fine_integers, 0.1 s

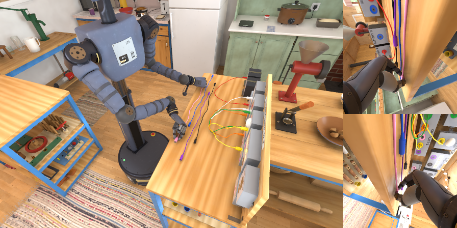R 466 -29 872, 25 -78 -57, 95 30 0, 4, tips 15 35 124, 15 61 125, 7 46 63, -10 42 56, -22 42 51. L 301 500 873, -24 78 -57, -96 -29 0, 4, tips 16 -33 124, 16 -60 126, 7 -45 63, -10 -43 56, -22 -41 51. Base. Camera 896 -493 1691, -50 51 -70, 76 65 -7
46588,-2934,87165,13468,18243,-7002,355,1463,3474,12387,1539,6105,12534,683,4553,6279,-1036,4196,5611,-2177,4188,5103,30122,50043,87278,-19170,14173,10016,400,1587,-3344,12418,1552,-5963,12616,670,-4526,6290,-969,-4318,5559,-2194,-4147,5125,0,0,0

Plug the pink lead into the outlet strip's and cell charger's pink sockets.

46755,-3290,89603,13336,18312,-6922,0,1660,4984,11851,1779,4466,11958,677,4503,6308,-1049,4188,5614,-2113,4133,5102,30883,48440,90528,-18737,14695,9762,0,1777,-4826,11914,1821,-4345,12012,667,-4537,6295,-982,-4254,5561,-2137,-4074,5143,0,0,1
